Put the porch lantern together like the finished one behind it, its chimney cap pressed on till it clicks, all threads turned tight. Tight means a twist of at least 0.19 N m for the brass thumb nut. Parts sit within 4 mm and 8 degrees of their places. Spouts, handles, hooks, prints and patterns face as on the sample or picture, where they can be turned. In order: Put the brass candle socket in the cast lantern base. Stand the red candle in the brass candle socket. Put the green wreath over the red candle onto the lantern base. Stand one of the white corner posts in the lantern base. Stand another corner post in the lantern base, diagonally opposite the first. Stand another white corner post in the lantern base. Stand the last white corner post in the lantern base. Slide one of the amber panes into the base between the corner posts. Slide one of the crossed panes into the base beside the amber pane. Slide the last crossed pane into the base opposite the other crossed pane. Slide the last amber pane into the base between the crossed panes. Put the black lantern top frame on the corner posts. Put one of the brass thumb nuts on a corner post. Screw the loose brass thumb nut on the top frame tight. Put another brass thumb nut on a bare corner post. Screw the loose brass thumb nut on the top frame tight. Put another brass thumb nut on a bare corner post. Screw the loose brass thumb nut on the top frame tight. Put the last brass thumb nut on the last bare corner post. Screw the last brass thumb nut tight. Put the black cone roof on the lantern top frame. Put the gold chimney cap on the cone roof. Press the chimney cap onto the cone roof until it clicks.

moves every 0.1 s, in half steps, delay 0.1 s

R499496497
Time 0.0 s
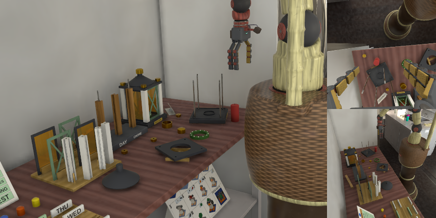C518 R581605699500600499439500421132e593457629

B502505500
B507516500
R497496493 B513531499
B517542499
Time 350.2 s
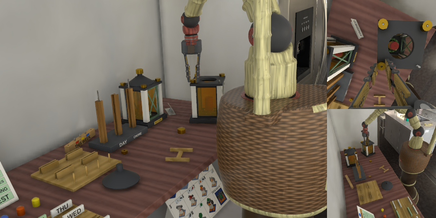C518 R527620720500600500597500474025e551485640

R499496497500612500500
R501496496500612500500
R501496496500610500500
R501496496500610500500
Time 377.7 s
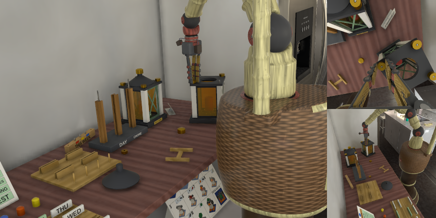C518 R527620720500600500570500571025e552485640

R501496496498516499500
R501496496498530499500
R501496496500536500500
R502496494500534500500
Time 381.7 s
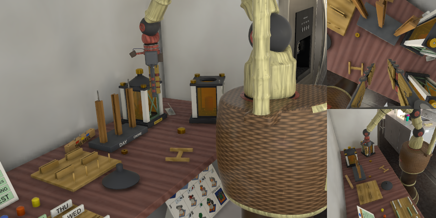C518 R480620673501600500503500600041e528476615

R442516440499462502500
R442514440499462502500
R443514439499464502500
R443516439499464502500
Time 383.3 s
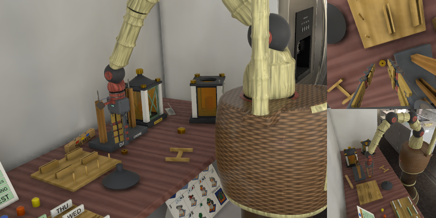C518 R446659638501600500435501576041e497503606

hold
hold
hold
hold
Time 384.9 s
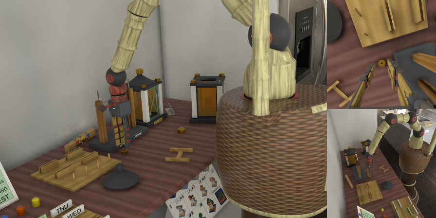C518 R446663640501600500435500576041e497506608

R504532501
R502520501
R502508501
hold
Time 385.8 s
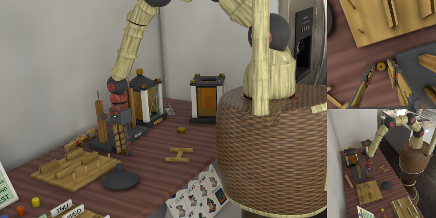C518 R446670640501600500435500576041e495512610

hold
hold
hold
hold
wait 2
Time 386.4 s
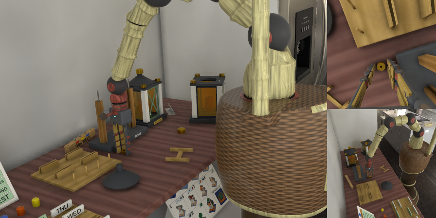C518 R446670640501600500435500576036e495512610

hold
hold
hold
hold
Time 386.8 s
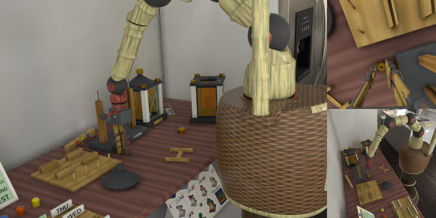C518 R446670640501600500435500576026e495512610

hold
R504492501
R504476501
R503456499
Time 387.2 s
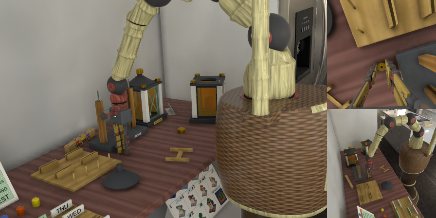C518 R447670640501600500435500576025e495512610

R503432499
R503414499
R502406501
R504404501
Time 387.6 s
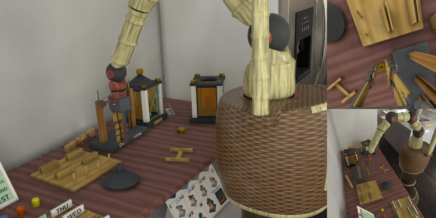C518 R446655640500600501435500576025e499502607

R508404503498496499500
R514408507498490499500
R531428519498480499500
R546452529500470500500
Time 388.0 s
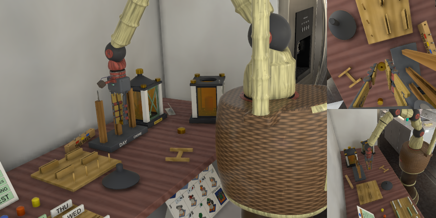C518 R448635641500600500431500573025e506488604

R552474534500464500500
R552480534500462500500
R552484534501462498500
R552484534501462498500
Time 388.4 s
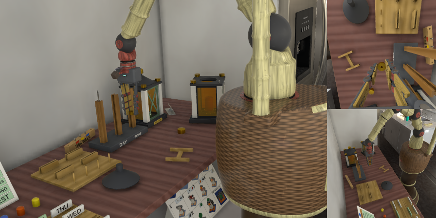C518 R459630649500600500414500551025e514481606

R553486532501462498500
R553484532500464500500
R554484530498464499500
R553484532500462500500
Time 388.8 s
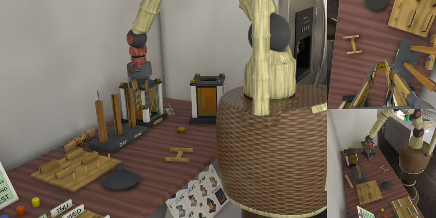C518 R470628656500600500403500526025e520478609

R552484534501462498500
R553486532501462498500
R552484531501462498500
R552484531500464500500
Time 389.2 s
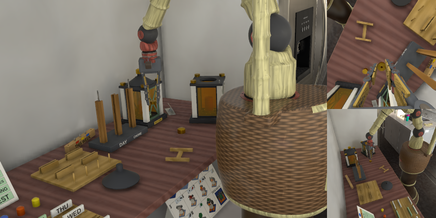C518 R481625663500600500400500497025e527476612

R551484532500464500500
R551484532501462498500
R553484532501462498500
R552484531501462498500
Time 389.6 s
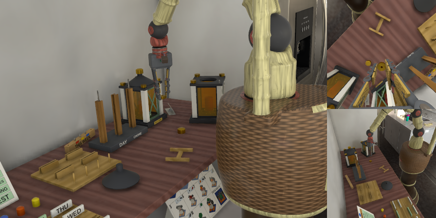C518 R491622670500600500405500469025e533473615

R552484531500464500500
R552484531500464500500
R552486531501462498500
R552484531501462498500
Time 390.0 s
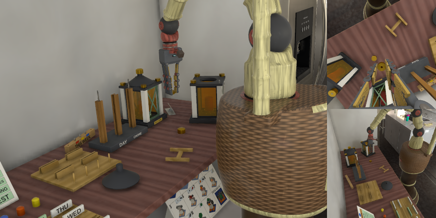C518 R502619678500600499417499444025e540472617

R550484530501462498500
R550484530500462500500
R550484530500464500500
R550484530501464498500
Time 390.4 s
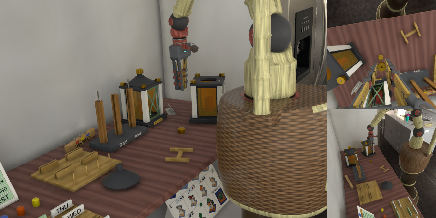C518 R513617685500600499436499423025e545471620

R550484530501462498500
R550486530501462498500
R550488530501464498500
R550488530501464498500
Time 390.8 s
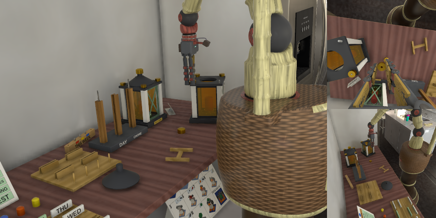C518 R524614692500600499460499408025e551470622

R550490530500462500500
R551492528500462500500
R553494529503462499500
R552494531503462499500
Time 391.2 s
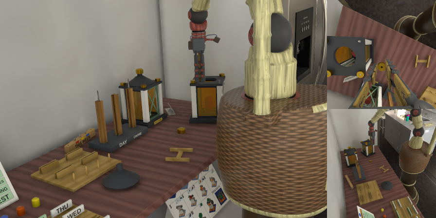C518 R535613699500600499488499401025e556471626

R550496530500464500500
R550498530500464500500
R550500530501464498500
R547498527501464498500
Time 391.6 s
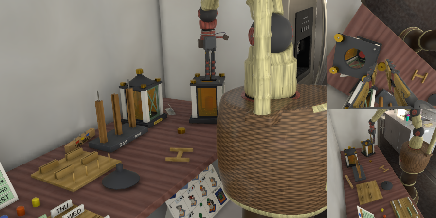C518 R546613707499600499516499401025e562473630

R540498523501470498500
R532496517503478499500
R522498508501486498500
R511496502500492500500
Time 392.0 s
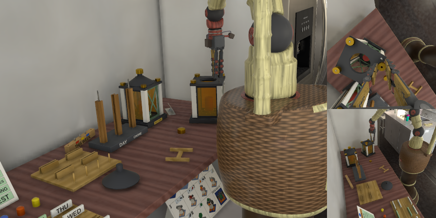C518 R554614712500600500535500406025e565475633

R503496499
hold
hold
hold
hold
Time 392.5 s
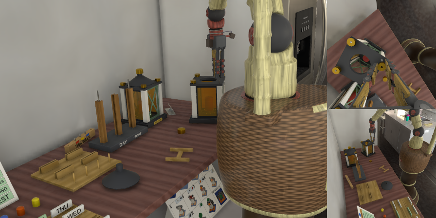C518 R555614713500600499537499407025e566475633

hold
R499496494
R497496493
hold
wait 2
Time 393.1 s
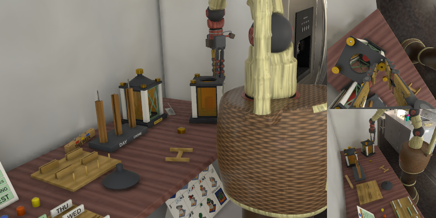C518 R555614712500600499537499407025e566475633

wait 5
R508498498
R513500502
R515504503
R511504502
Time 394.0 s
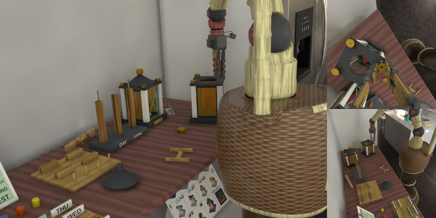C518 R556615713500600499537499407025e567476634

R506504499
R502502497
R501504496
R501504496
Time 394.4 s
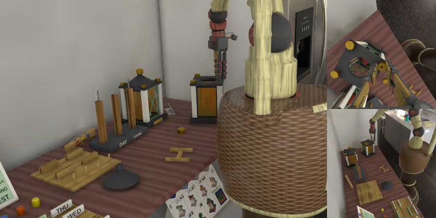C518 R557616713500600499537499407025e567477635

R501504496
R501504498
hold
hold
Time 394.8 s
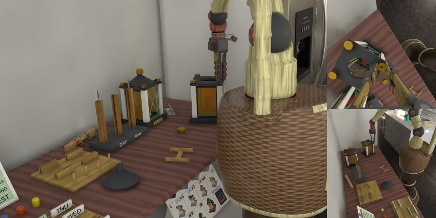C518 R557618713500600499537499407025e567478635

hold
R502498497
R501502496
R499506497
R501506498501506498500
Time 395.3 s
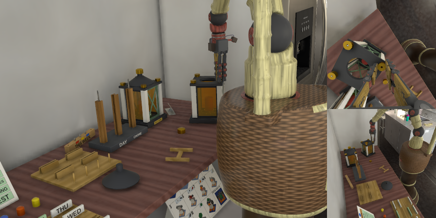C518 R557619713500600499537500407025e567478636

R502500497500544500500
R502498497502584501500
R501498496500602500500
R501498496500606500500
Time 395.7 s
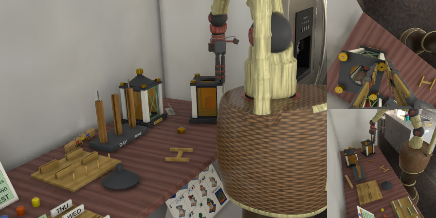C518 R557620713500600500497500400025e567479636

R501498496500606500500
R501498496500604500500
R499498494500604500500
R499498494500606500500
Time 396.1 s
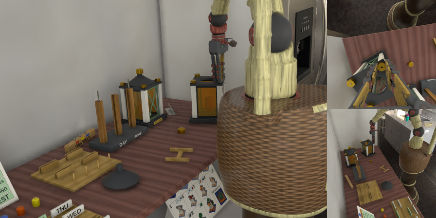C518 R557620713500600500427500432025e567479636

R498498496500606500500
R498498496500606500500
R498498496500606500500
R498498496500606500500
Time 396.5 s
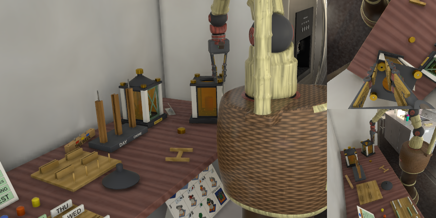C518 R557620713500600500400500505025e567479636

R497498498500606500500
R497498498500606500500
R497498498500604500500
R497498498500604500500
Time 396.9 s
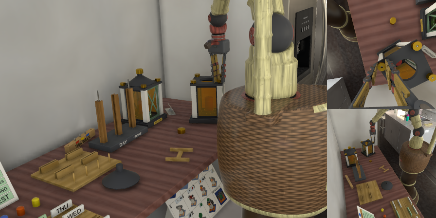C518 R557620713500600500433501574025e567479636

R497498501500606500500
R497498501502606501500
R497498501502606501500
R497498501502606501500
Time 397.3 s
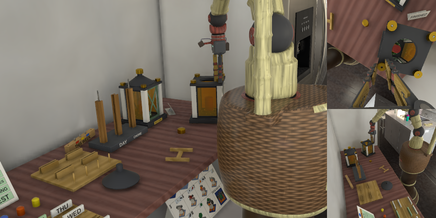C518 R557620713500600500506500600025e567479636

R499498502502606501500
R499498502502606501500
R499498502502606501500
R500498500502598501500
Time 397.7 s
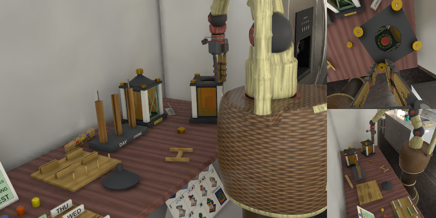C518 R557620713500600499575500566025e567479636

R500498500502560501500
R500498500500522500500
hold
hold
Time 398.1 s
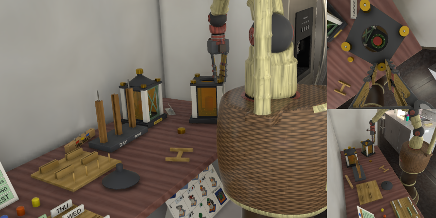C518 R557620713500600499594500533025e567479637

R500498500502498501510
R500498500502498501509
hold
hold
hold
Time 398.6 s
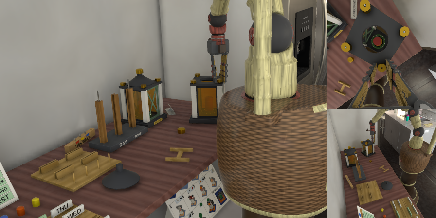C518 R557620714500600499594500534034e567479637

hold
R501494496501494498500
R501494496501458498500
R501496496500418500500
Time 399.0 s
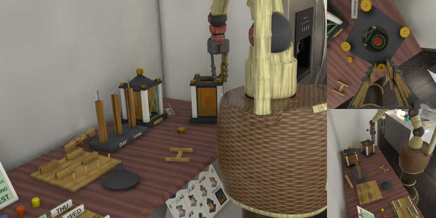C518 R557620713501600500592500539034e567479636

R501496496500400500500
R501496498500396500500
R499496497500396500500
R501496496500396500500
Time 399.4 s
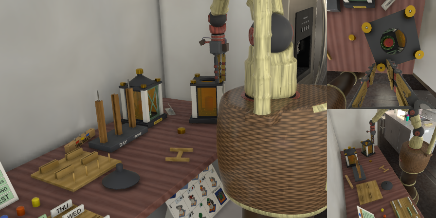C518 R557620713500600500541500591034e567479636

R501496496500396500500
R501496496500396500500
R501496496500396500500
R502496497500396500500
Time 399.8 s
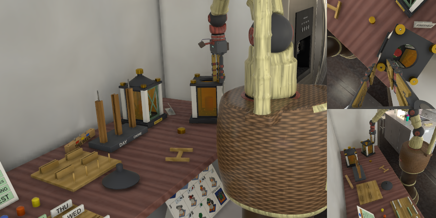C518 R557620713500600500465500594034e567479636

R501496498500396500500
R499496497500398500500
R501496496500398500500
R501496496500396500500
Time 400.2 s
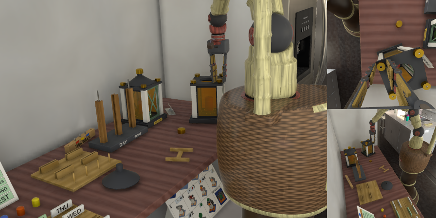C518 R557620713500600500410500543034e567479636

R501496496500396500500
R499494497500396500500
R499494497500396500500
R499496497500396500500
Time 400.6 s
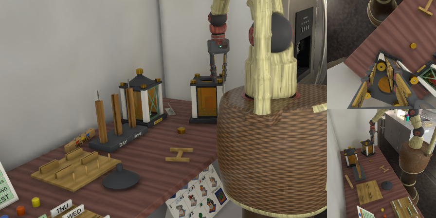C518 R557620713500600499406500467034e567479636

R501498496501396498500
R502496497503396499500
R501494496500396500500
R501496496500398500500
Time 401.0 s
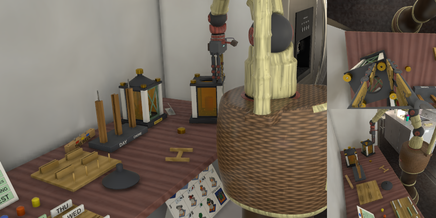C518 R557620713500600500457500410034e567478636

R499496497500398500500
R501496496500396500500
R499496497500396500500
R501496496500396500500
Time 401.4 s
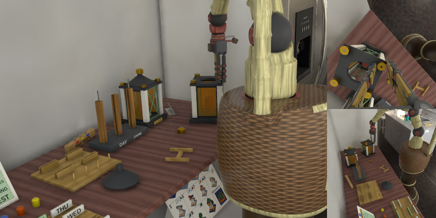C518 R557620713500600500532499405034e567478636

R501496496500396500500
R501496496500396500500
R501496498502396501500
R501494498502404501500
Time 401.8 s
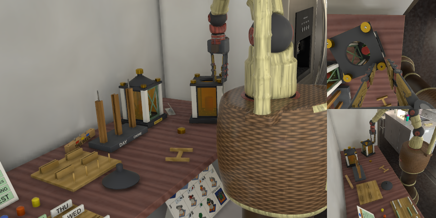C518 R557620713500600499590499455034e567478636

R501496496500440500500
hold
hold
hold
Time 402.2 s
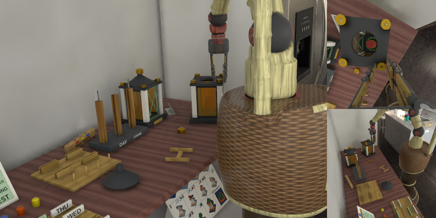C518 R557620713500600499600500490034e567478636

R502496497500500500479
hold
R499496497
hold
hold
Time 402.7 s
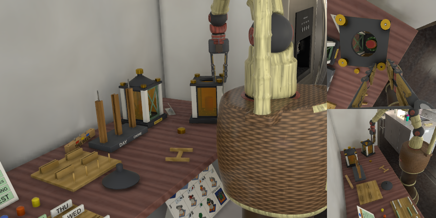C518 R557620713500600499600500490034e567478636

hold
hold
hold
hold
